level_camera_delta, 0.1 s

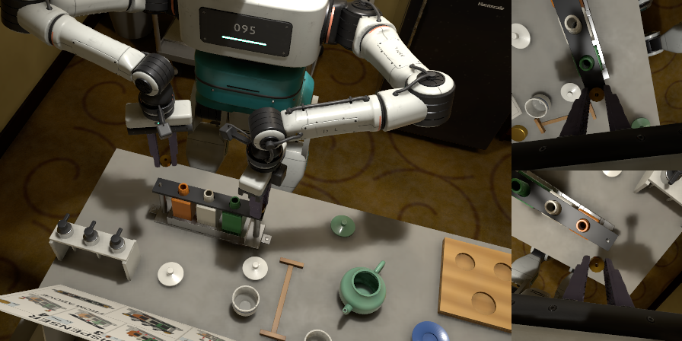R -153 948 715, 0 100 0, -99 0 -13, 26. L 57 973 614, 0 100 0, 42 0 91, 25. Base. Camera 1110, 4 81 59, 100 -5 0

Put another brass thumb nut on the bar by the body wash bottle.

R490509467500495500474 L500501500500500500476 B500500500
